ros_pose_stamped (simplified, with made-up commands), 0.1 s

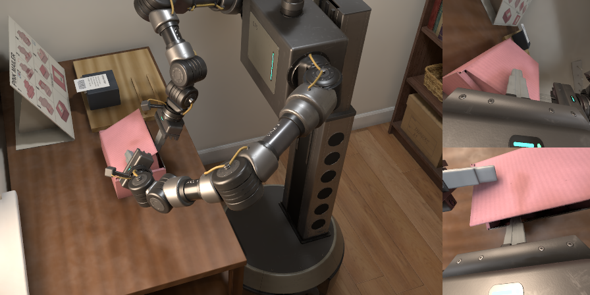R 486 40 888, 41 0 -91, 0 -100 0, 0. L 578 66 904, 1 -97 -25, -62 -21 76, 0. Base. Camera 750 1309 2096, -26 -68 -69, -94 34 2
right_pose: {position: {x: 0.4856, y: 0.0405, z: 0.8881}, orientation: {x: -0.977, y: -0.002, z: -0.212, w: 0.001}}
right_gripper: {position: 0.0000}
left_pose: {position: {x: 0.5776, y: 0.0663, z: 0.9043}, orientation: {x: 0.749, y: -0.257, z: 0.204, w: 0.576}}
left_gripper: {position: 0.0000}
base: {forward: 0.0000, left: 0.0000, turn_left: 0.000}

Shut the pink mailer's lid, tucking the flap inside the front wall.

right_pose: {position: {x: 0.4712, y: 0.0382, z: 0.8924}, orientation: {x: -0.977, y: -0.002, z: -0.214, w: 0.001}}
left_pose: {position: {x: 0.5706, y: 0.0676, z: 0.8921}, orientation: {x: 0.750, y: -0.258, z: 0.198, w: 0.576}}
base: {forward: 0.0001, left: 0.0000, turn_left: 0.000}
